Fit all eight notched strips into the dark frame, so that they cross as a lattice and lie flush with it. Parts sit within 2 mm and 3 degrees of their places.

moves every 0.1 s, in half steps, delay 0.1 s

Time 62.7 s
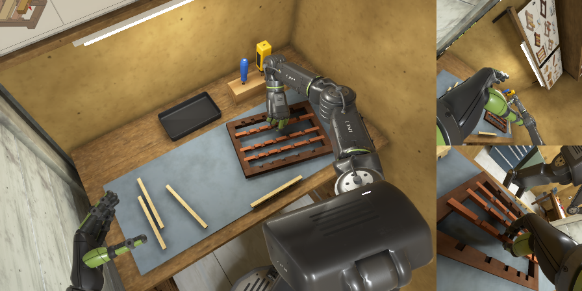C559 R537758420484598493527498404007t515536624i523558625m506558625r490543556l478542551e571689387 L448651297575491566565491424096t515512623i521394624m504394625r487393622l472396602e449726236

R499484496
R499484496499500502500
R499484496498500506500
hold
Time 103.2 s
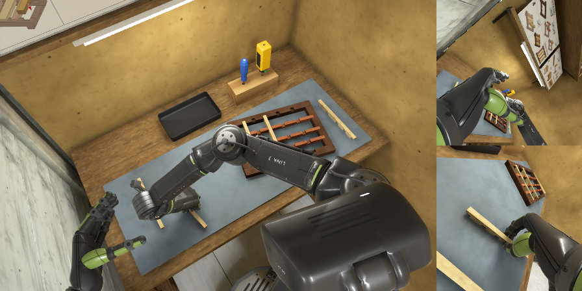C559 R460762343510599490571500570007t516536624i524558625m507558625r490540562l479540556e500681353 L448651296575491565565491424096t515512623i521394624m504394625r487393622l472396602e450726236

R504442501500502500500r500500497l500500498
R507440504498506499500
R510444508497512501500r500501497l500501498
R516462514497522503500
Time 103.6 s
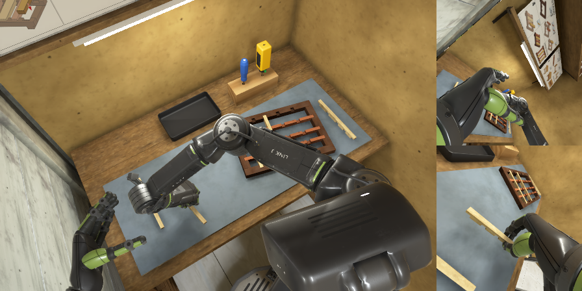C559 R461749344510599489574500568007t515536624i524558625m506558625r490540559l479540554e503672358 L448651296575491565565491424096t515512623i521394624m504394625r487393622l472396602e450726236

R523480520496530505500
R526490523496534507500r499501499l500501498
R526496523495534509500
R526500522494534511500
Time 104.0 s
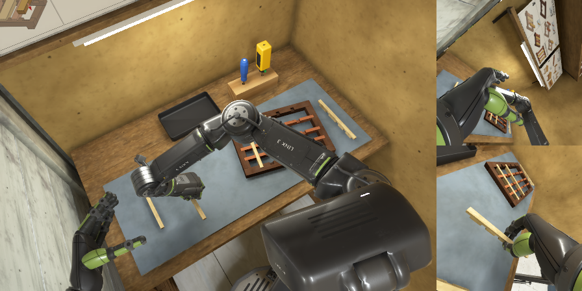C559 R465745348502599485587506549007t515536624i524558625m506558625r490542557l478541552e510671366 L448651297575491565565491424096t515512623i521394624m504394625r487393622l472396602e450726236

R527500520494534513500r500501499
R526498522495534515500
R526498522496532518500
R525498519496532520500
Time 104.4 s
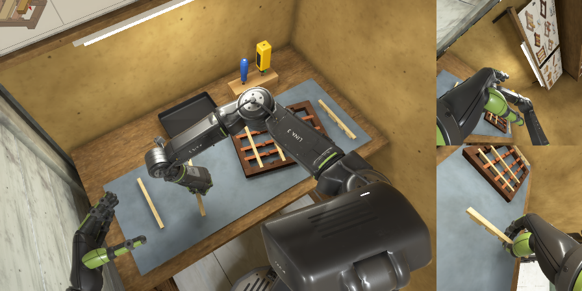C559 R469745352489598482595516528007t515536624i524558625m506558625r490542556l478542551e518671373 L448651297575491565565491424096t515512623i521394624m504394625r487393622l472396602e450726236

R526498517496532520500
R526500517498532518500
R525500519500530519500
R524500517502530520500
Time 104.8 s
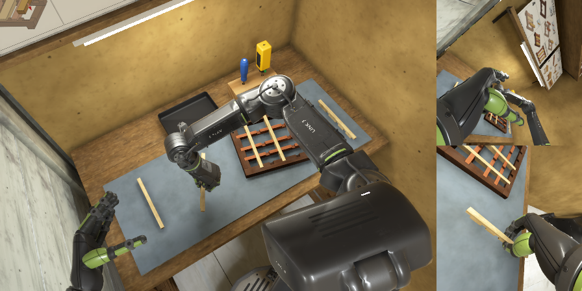C559 R474745357468594485595532501007t515536624i524558625m506558625r490542556l478542551e535671384 L448651297575491565565491424096t515512623i521394624m504394625r487393622l472396602e450726236

R525500515502532520500
R524498517502532520500
R524498517504530520500
R525500515504532518500e553496512
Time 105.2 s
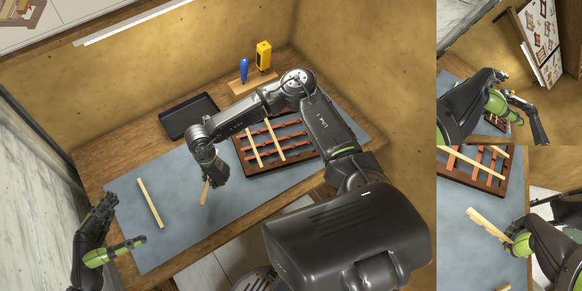C559 R478745361454588495588545482007t515536624i524558625m506558625r490542556l478542551e545671387 L448651297575491565565491424096t515512623i521394624m504394625r487393622l472396602e450726236

R523500514505532516500e547494510 Le499500502
R522500516508534515500
R525502515507534511500
R522494516505534510500
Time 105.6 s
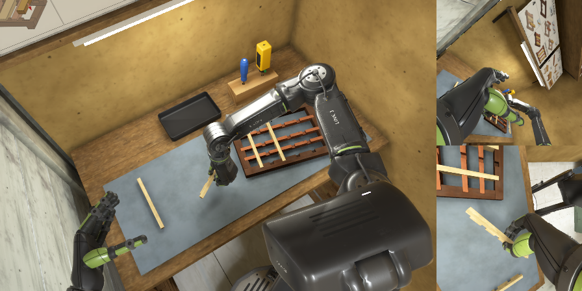C559 R482746365443581512574557464007t515536624i524558625m506558625r490542556l478542551e557671389 L448651297575491565565491424096t515512623i521394624m504394625r487393622l472396602e450726236

R522498516506536506500
R521500518505536504500
R521500518501536503500
R521498518500536500500
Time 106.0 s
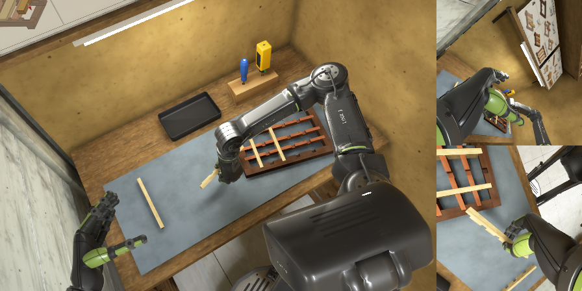C559 R488746371445577532556563446007t515536624i524558625m506558625r490542556l478542551e565671390 L448651297575491565565491424096t515512623i521394624m504394625r487393622l472396602e449726236

R520496517499534497500
R520496517495536496500
R519498519493536496500
R518498521491534495500
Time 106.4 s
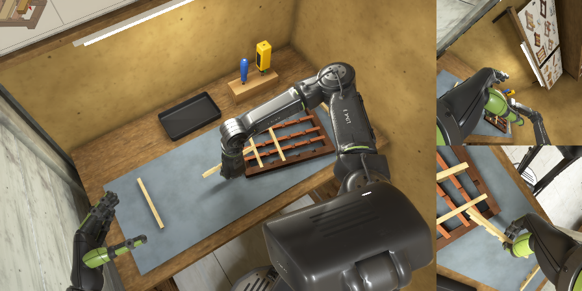C559 R492746375455579543542561433007t515536624i524558625m506558625r490542556l478542551e568671390 L448651297575491565565491424096t515512623i521394624m504394625r487393622l472396602e449726236

R519496519487534496500
R519496519485534495500e513492500
R519496519485534495500
R516494520484532497500
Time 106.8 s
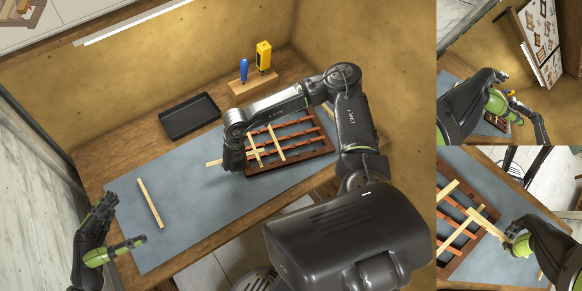C559 R497746381472585545522551417007t515536624i524558625m506558625r490542556l478542551e572670390 L448651297575491565565491424096t515512623i521394624m504394625r487393622l472396602e449726237

R516494520482532498500
R518498521482532498500
R516498520483532501500
R517496518482532502500
